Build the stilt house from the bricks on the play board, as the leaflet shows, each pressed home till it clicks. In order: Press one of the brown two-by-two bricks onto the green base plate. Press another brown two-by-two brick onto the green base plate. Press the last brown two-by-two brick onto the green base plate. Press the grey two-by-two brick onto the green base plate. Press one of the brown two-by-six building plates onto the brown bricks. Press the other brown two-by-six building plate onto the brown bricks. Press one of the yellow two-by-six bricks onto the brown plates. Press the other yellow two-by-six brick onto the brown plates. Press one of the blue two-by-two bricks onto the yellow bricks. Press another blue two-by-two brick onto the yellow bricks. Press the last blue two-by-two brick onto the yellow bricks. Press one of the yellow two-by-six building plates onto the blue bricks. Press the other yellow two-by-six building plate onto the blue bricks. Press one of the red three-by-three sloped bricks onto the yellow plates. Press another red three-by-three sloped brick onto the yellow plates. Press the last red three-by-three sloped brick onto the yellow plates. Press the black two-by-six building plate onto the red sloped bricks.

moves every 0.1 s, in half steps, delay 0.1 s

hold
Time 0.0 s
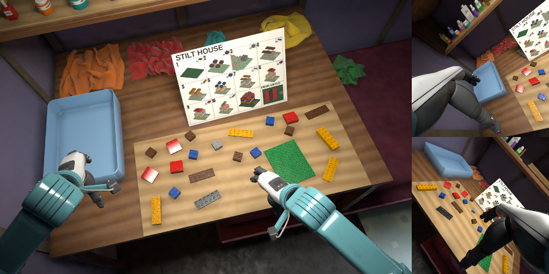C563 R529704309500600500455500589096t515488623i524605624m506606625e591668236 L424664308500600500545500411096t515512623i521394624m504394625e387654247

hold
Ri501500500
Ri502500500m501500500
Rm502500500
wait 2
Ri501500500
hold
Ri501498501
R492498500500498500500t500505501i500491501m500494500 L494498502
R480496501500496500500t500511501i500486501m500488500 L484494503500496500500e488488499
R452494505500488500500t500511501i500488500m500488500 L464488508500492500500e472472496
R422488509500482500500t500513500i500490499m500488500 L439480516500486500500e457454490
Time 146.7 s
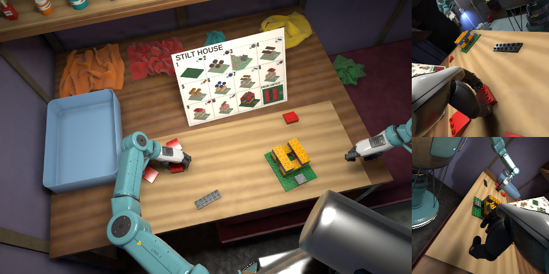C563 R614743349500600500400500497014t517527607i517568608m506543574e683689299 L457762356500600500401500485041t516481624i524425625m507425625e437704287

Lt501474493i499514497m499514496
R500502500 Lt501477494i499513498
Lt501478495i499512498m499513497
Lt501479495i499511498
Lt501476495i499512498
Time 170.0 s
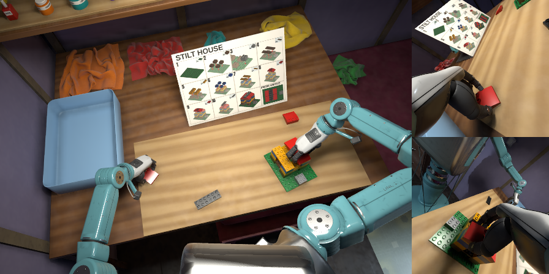C563 R568744356496600499409496458041t514518624i523574624m506574624e624675313 L431761349500600500453500412026t514483624i516427625m506456569e417706258

Lt502475494i504525493m500500497
Lt501479496i504522495m500500497
Lt500481496i503519495
L502502506t500483497i503518496m500499498
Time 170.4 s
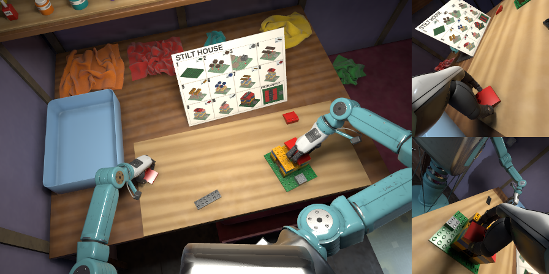C563 R568744356495600499409496458041t514518624i523574624m506574624e624675313 L431761349500600500453500412027t516483624i514427625m506456565e417706258

hold
Lt500478495i503522494
Lt501474494i504525493
Lt501473494i504527492
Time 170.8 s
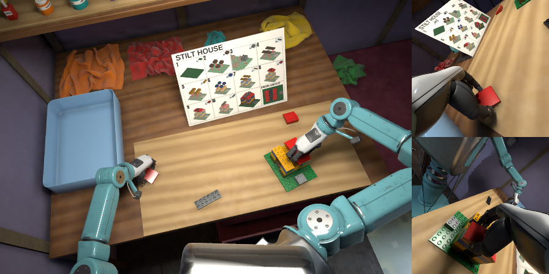C563 R568744356495600499409496458041t514518624i523574624m506574624e624675313 L432761349500600500453500412028t516484624i515427625m506455563e417706258

Lt502472493i504528491
R502522500t504538488i499483497m500482495 L500496504t503461488i505538485
R502510500t504535489i499484497m500484495 L502484504t504459486i506540483
R502504500t502519496i499492499m500491498 L516466497500508500500t504458485i506541482e486480497
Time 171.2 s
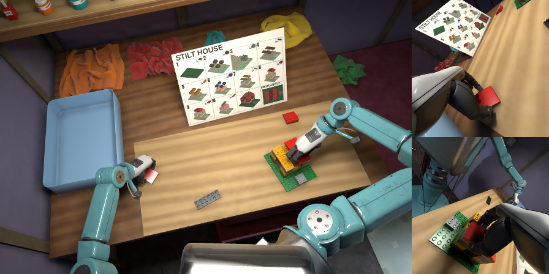C563 R568744356495600499409496458041t514518624i523574624m506574624e624675313 L432761349500600500453500412027t515483624i515428625m506455563e417706258

R500504500t499500500i499500500m500499500 L541450486500520500500t504457485e482474495
R500502500t500499500m499500500 L566442472500532500500e486476495
Rt500499500i500501500m500501500 L584438463500544500500e494478498
Rt500499500i500502500m500502500 L596436460500550500500e502478508
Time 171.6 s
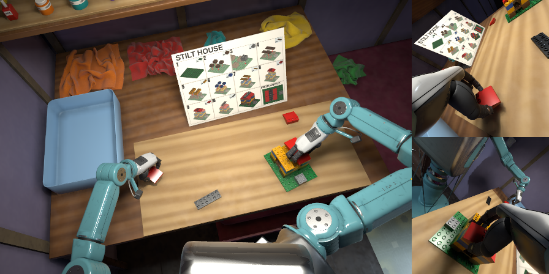C563 R568743356496600499409495458045t514516624i523575625m506575625e624675312 L439751346500600501441500419027t515483624i517428625m506455563e414701257

R502500500t500498500i500503500m500502500 L600438458498552500500e511478515
R500492500t500491500i500510500m500509500 L596440460498550498500e515478519
R500478500t501491500i501511500m500510500 L586446463498544498500
R488464505t501494500i501507500m500508500 L566458472498534498500
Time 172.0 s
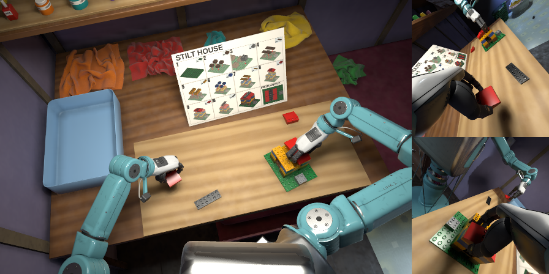C563 R568743356496600499409496458051t514513624i523579625m506579625e624675312 L460738338499600501416500445027t515483624i517428625m506455563e415696260

R469454512500502500500t501499500i500501500m500502500 L545474481500522498500
R437460524500504498500 L523488491500512500500
R404478536500506498500
R382494543500506500500
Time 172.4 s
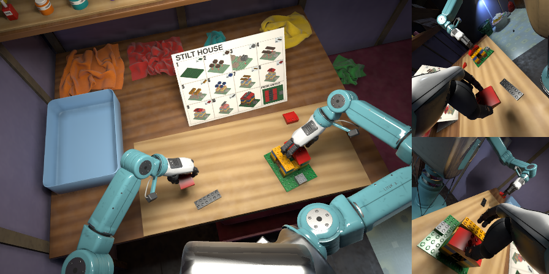C563 R561734358496600499409496459063t515508624i524586625m506586625e623675315 L470731333500600501408500461027t515483624i517428625m506455563e418694263

R377498547502508500500 Lt506458485i505541482
R377498547502508498500 L500500500
R376498545502508498500
R376498545502508500500
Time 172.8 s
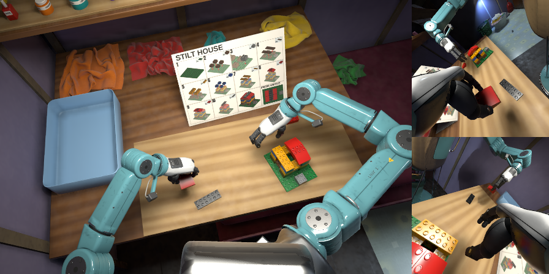C563 R536733368498600499407498464063t515508624i523585625m506586625e611683334 L470731333499600500408500462027t516483624i515428625m506455563e418694263

R376498545502506500500e404530572
R376500545502506500500
R377498547502508500500
R384500545502508498500
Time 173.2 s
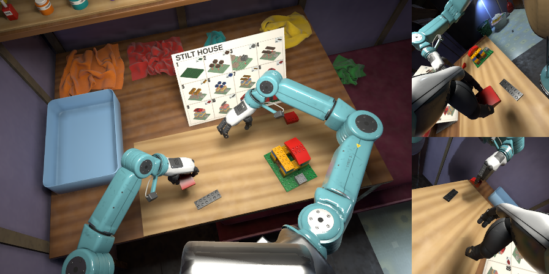C563 R509733377499600499405498469063t515508624i523585625m506586625e591690349 L470731333499600500408500462027t517483625i515428625m506455563e418694263

R394498540502506498500
R416498531504504500500
R447500521504504500500
R475500513 Lt502458485
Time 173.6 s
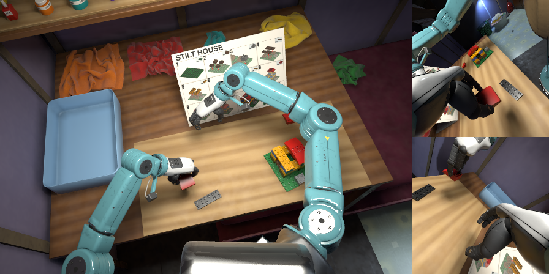C563 R487732385500600499404500473063t515508624i523585625m506586625e568692357 L470731333500600500408500462027t517483625i515428625m506455563e418694263

hold
R498502502
hold
hold
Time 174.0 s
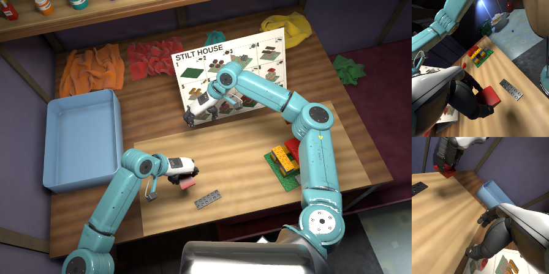C563 R484732387500600500403500474063t515508624i523585625m506586625e565692357 L470731333500600500408500462027t517483624i515428625m506455563e418694263

hold
hold
L500500498
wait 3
B499498500
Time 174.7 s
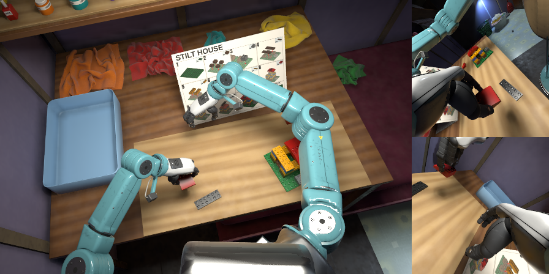C563 R484733387500600500403500474063t515508624i523585625m506586625e565692357 L470731333500600501408500462027t517483624i515428625m506455563e418694262

Lt502458485 B495491500
B490482500
B484473501
L504498500 B480465501
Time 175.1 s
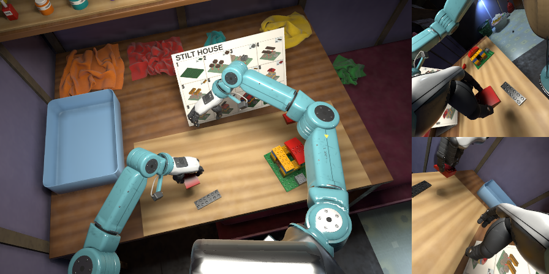C563 R489733388500600501404500474063t515508624i523585625m506586625e569692358 L476731334500600500408500462027t516483624i515428625m506455563e422694263

B476459502
R502500500 B472453502
B470448502
B468445502
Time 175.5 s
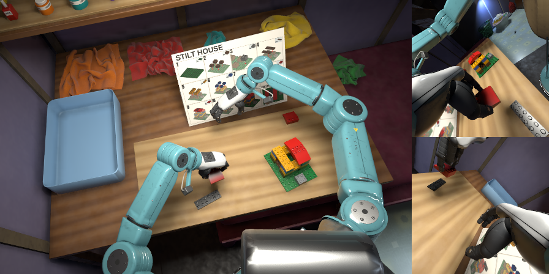C563 R510733392500600501404500473063t515508624i523585625m506586625e589692362 L497731338500600501408500461027t515483624i515428625m506455563e442694267

B467443502
B467443502
B468445502
B470448502
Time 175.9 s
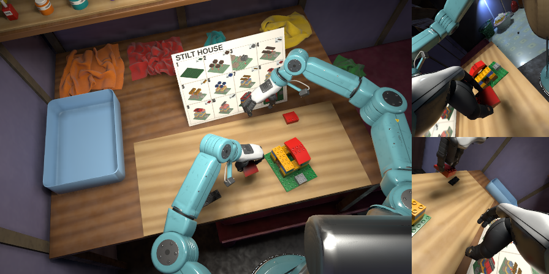C563 R538732397500600500404500473063t515508624i523585625m506586625e616692368 L525731343500600500408500461027t515483624i515428625m506455563e470694272

B472452501
B476458501
B480465501
B484473501
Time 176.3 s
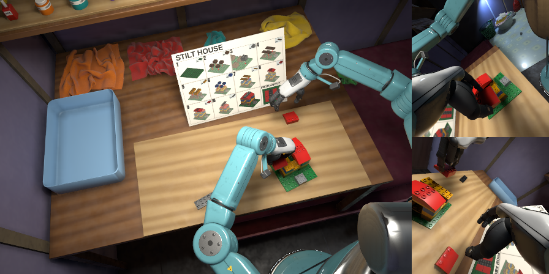C563 R561732402500600500404500472063t515508624i523585625m506586625e640692373 L548731348499600500408500460027t515483624i515428625m506455563e494694276

Lt502458485 B489481501
B494490501
hold
hold
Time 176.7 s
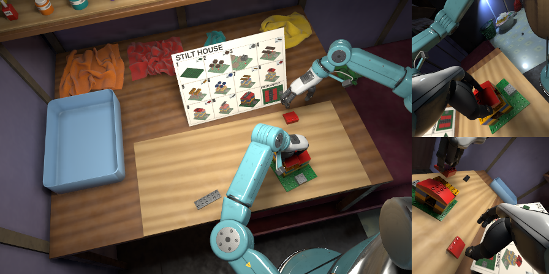C563 R569733404500600500404500472063t515508624i523585625m506586625e650692376 L556731349499600500408500460026t514483624i515428625m506455563e505694278

hold
hold
hold
hold
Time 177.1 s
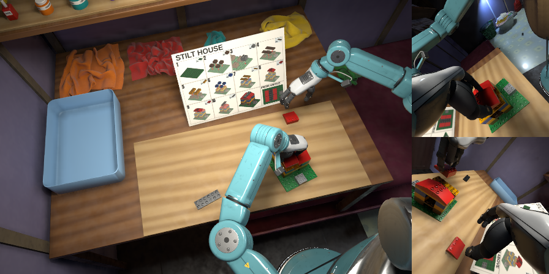C563 R568733404500600500404500472063t515508624i523585625m506586625e650692376 L555731349500600500408500460026t513483624i515428625m506455563e504694278

hold
R502516502 L502512504
R502534502 L504522508500502500500
R504562506 L504528508
R504578506 L502528504
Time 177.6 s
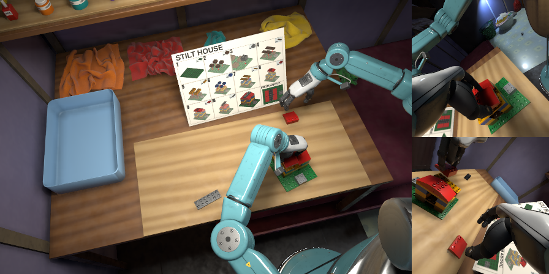C563 R568737404500600500404500472063t515508624i523585625m506586625e650694375 L556734350500600500408500461026t513483624i515428625m506455563e505695278

R504568504 L500520502
R502544502 L500508500
R502522502500502500500 L502502500
R500510500 L500502500
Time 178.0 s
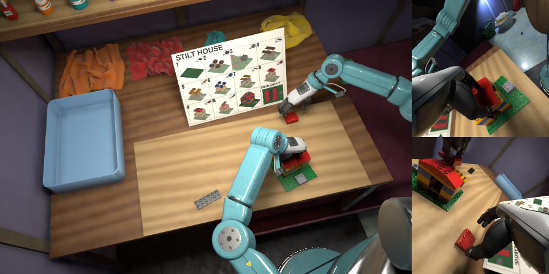C563 R569750405500600500404500472063t515508624i523585625m506586625e650699375 L556737350500600500408500461026t513483624i515428625m506455563e506697279

R500504500500500500500 L500502500
R500502500 Lt506458485
hold
hold
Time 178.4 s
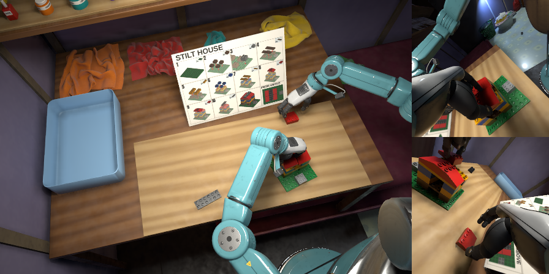C563 R569751405500600500404500472063t515508624i523585625m506586625e650700374 L556738350500600500408500461026t514483624i515428625m506455563e506698279

hold
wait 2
R498500500 L498500500
hold
hold
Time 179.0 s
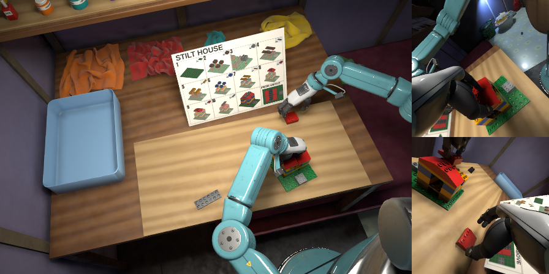C563 R569751405500600500404500472063t515508624i523585625m506586625e650700374 L556738350500600500408500461027t515483624i515428625m506455563e506698279

hold
Ri500501500m500499500
Rt500495501i499506501m499488498
Rt500488501i496513501m499468481
Rt500483499i494516499m500462463
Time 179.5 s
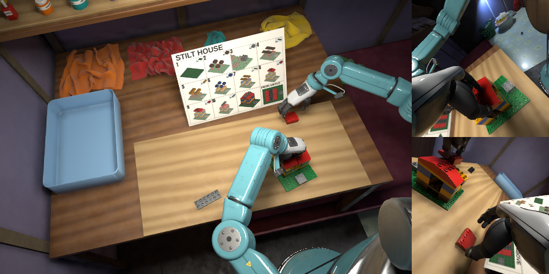C563 R569751405500600500404500472064t515506625i523589626m506579624e650700374 L556738350500600500408500461027t515483624i515428625m506455563e506698279

Rt500485498i493514498m501471458
hold
Rt500495499m501496487
Rm500499494
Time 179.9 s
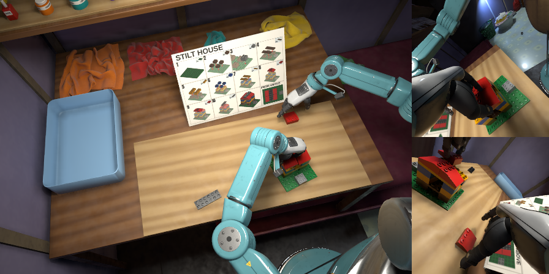C563 R569751405500600500404500472071t515489623i516605624m506544580e650700374 L556738350500600500408500461027t515483624i515428625m506455563e506698279

Rm500500495
hold
hold
hold
hold
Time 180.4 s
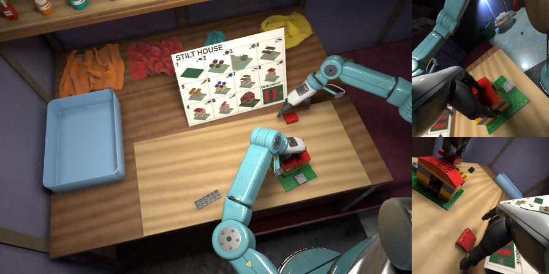C563 R569751405500600500404500472072t515488623i515606624m506543575e650700374 L556738350500600500408500461027t515483624i515428625m506455563e506698279

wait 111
Lt503458485
hold
hold
hold
hold
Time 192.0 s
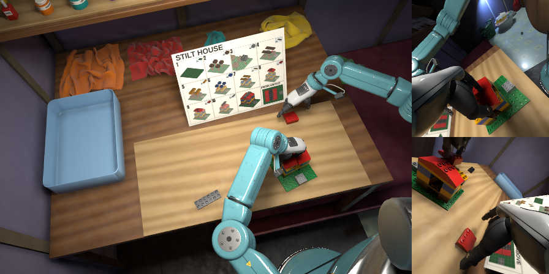C563 R569751405500600500404500472072t515488623i515606624m506543575e650700374 L556738350500600500408500461026t514483624i515428625m506455563e506698279

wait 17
Lt505458485
hold
hold
hold
hold
hold
R500504500t500505501i500489502 L502502496503494490500t504461487i506539484m500499499
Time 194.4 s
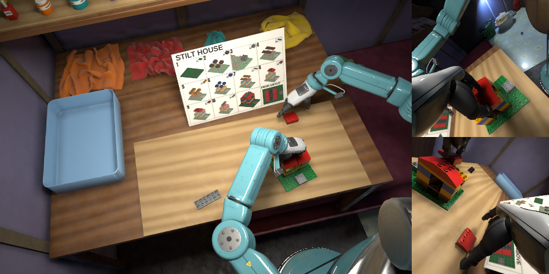C563 R569751405500600500404500472072t515488623i515606624m506543575e650700374 L556738350500600500408500461027t514483624i515428625m506455563e506698279

R500508500t500510502i500484502 L502504492507488482500t504468491i505532489
R500510498500502500500t500512501i500484501 L498508492511492477500t503476495i503525493
R500510498t500513500i500489500 L498510496511498479500t502480496i501521494
R500510500t500510500i500496500 L500508498505500488500t502482497i500519495
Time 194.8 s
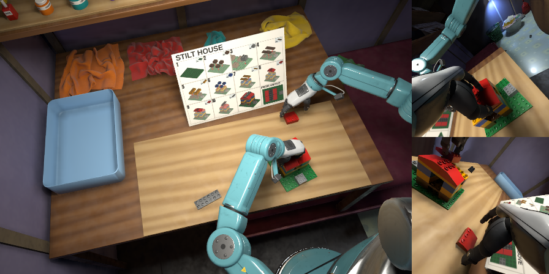C563 R569752405500600500404500473056t515496625i515591626m506543575e650701374 L556738350510599505411512456027t515483624i517427626m506455562e502703274

R500512500500502500500t500503500i500495500 L500506500t501486498i501514497
R500522500t501515500i501482499m500500497 L500502502500500498500t500495500i501505500
R500532500t500501500i500499500m500500499 Lt500499500i502499500
R500532500t500513499i500491499m500500498 L502500500t500501500i502498500
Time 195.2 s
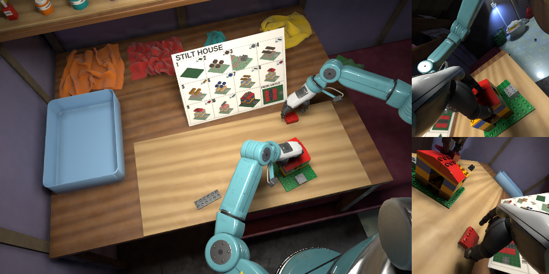C563 R569755405500600500403500474042t515506625i516582625m506543574e650702374 L557740350516598508412518457029t515485625i514428625m506454562e502706272

R500524500t499499499i499499500m500500501 L504500500i501498500
R500514500t499505500 L506500502t500502500i500498500
R500506500t500507500i500496500 L506498504t500505499i500495500m500501502
Rt500505500i500496500m500500501 L508498504t500506500i499492500m500502506
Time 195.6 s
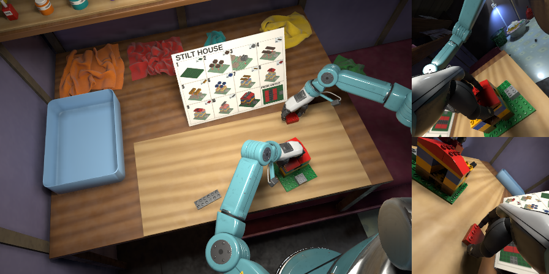C563 R569761405500600500403500474031t515513624i515575625m506543573e649704373 L557740350516598508412518457032t515486625i516424626m506454562e502706272

Rt501500500i500499500 L508500502t500503500i499494500m500502507
Rt501514498i502485497m500500499 L504500504t501500500m500502508
Rt503530493i504470491m500500497 L500500504t500498500m500500506
Rt504541487i506461485 L500500502m500499505
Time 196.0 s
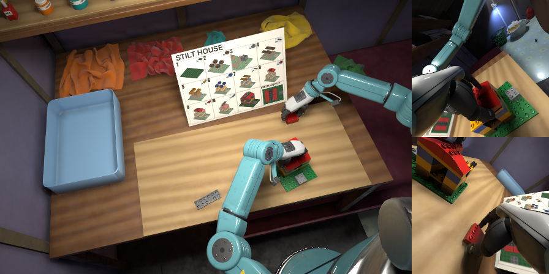C563 R569761405500600500403500474029t515515624i515574625m506543574e649704373 L559740350516598508412518457039t515491624i515418626m506457569e503706273

Rm500500497 L500500500500500502500t500498500
Rt504542485i506461484m500500497 L500494498497500510500
Rt503539487i507463486m500500497 L500486498493500516500t501500500i500502500
Rt502536489i506466488m500500497 L500484498489500521500t500501500i500508500
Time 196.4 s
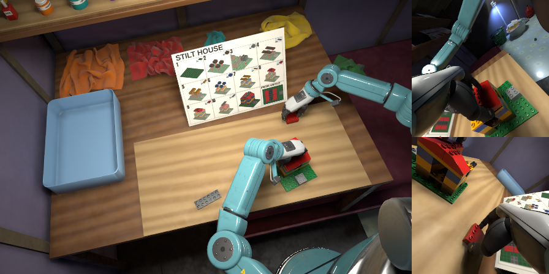C563 R569761405500600500403500474026t516517624i514573625m506543570e649704373 L558739350513599507411515456038t515489624i515418626m506456574e503705274

R500502500t501531491i505469490m500500497 L498488500489502521500i500511500
Rt501527493i505473492m500500497 L496494498493502512500i500512500
Rt500524495i504476494m500500497 L496500496i500513500
Rt500521496i504478495m500500497 L496502496i501513500e494494498
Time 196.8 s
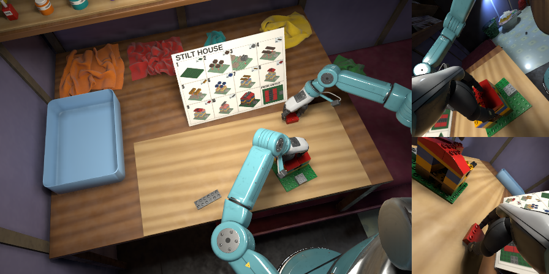C563 R569761405500600500403500474026t515517624i514573625m506543566e649704373 L558737350501600500410501457033t515490624i515427626m506456574e505698278

Rt500520496i503479495m500501498e500492502 L496504498t500488499i501510497m500500499
Ri503480495 L496504498t500497500i500503499m500501500
Rt501523495i503478494m500501499 L496504498t500493500i500502500
Rt502528493i503473492m500501499 L498506498t500493500
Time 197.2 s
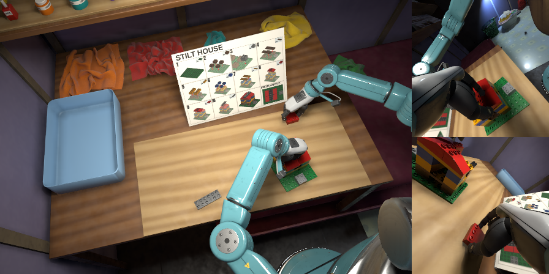C563 R569761405500600500403500474027t514517624i516573625m506544563e649703374 L557737349501600500410500457021t515484624i516440624m506456574e505697277

Rt503530492i503471491 L500510500t500487500
Rt503531492i503470490 L500518500t500487500
L500524500t500488500
L498530500t501489497i502511496m500500499
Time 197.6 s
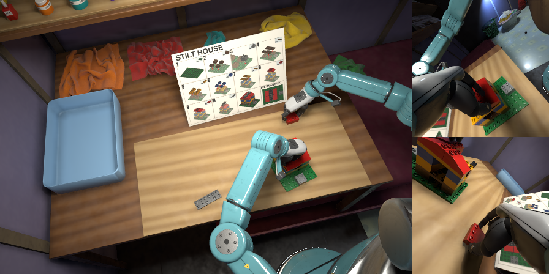C563 R569761405500600500403500474027t514517624i516573625m506545563e649703374 L557739349501600500410501457010t515474624i516442625m506457574e504698277

L496536500t502476491i504524489m500500497
Rt503529493i504472492 L496540500t504467485i507531483
L500538502t503472488i504521488m500500497
Rt503527493i504474492 Lt503479492i503515492m500500497
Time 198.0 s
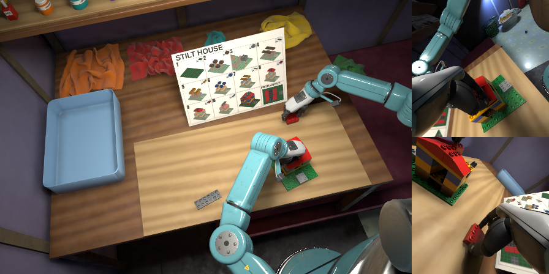C563 R569761404500600500403500474027t514517624i515573625m506545563e649703374 L556740349500600501410501456000t516464621i519456620m506457572e504699277

L502534502498502500500t503481493i503513493m500500497
Rt503526494i503475493 Lt502483494i502511494m500500497
Lt502487496i502508496m500500497
Rt503527493i502474492 Lt502491498i501504498m500500497
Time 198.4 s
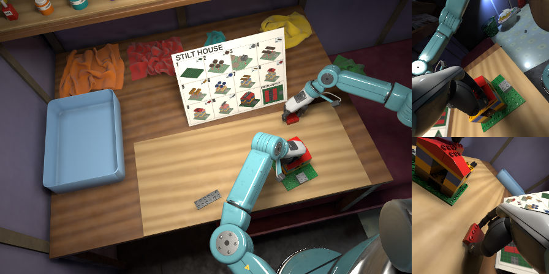C563 R569761404500600500403500474027t514517624i517573625m506545563e649704374 L556740349500600501410500456000t515465621i518456620m506457568e505699277

Lt501494499i500501500m500500497
Lt501496500i500499501m500500497
Lt501497500m500499498
R498502506 Li500498501m500499498
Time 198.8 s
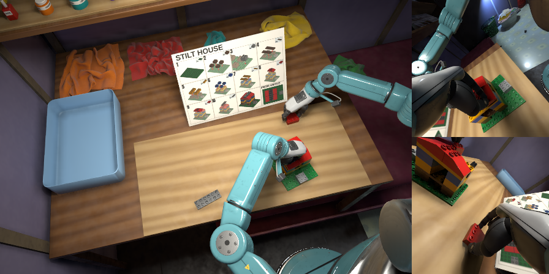C563 R569761404500600500403500474027t515517624i515573625m506545563e649704374 L557740349500600501410500456000t515465621i518456620m506457565e505699277

R498504508
Rt503526494i503475493 Lm500499499
Lt501496500i499499501
Lt501495499i500501500
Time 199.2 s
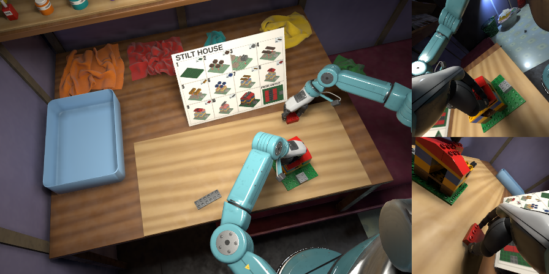C563 R569761405500600500403500474027t515517624i515573625m506545563e648704374 L557740349500600501410500457000t515466621i519456620m506455563e505699277

Lt501494499
L498526502
L500508500t501495499i500499500
L500494500
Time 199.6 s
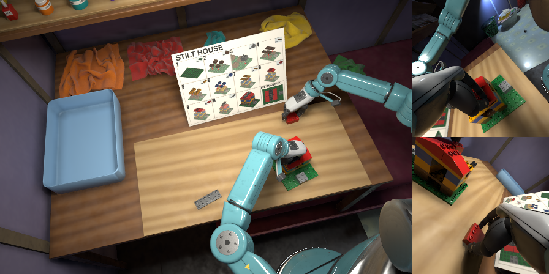C563 R569761405500600500403500474027t515517624i515573625m506545563e648704374 L557740349499600501410500457000t515466622i518456620m506455563e505699277

L500488500
L500482502502500494500t501498500i499498501m500500501
L498480504505500488500t501507502i498486504m500501504
L496482508509500481500t500519503i497471505m500503506
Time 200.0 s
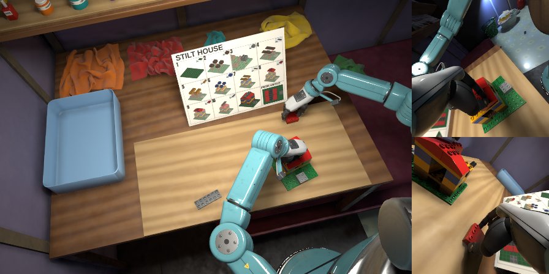C563 R569761405500600500403500474027t516517624i515573625m506545563e649704374 L557738349501600500410501457000t515465622i518454621m506455563e504699277

L499490510511500477500t500523502i498468503m500501509
L498498508509500481500i499476501
L498502504m500499505
Lm500500503
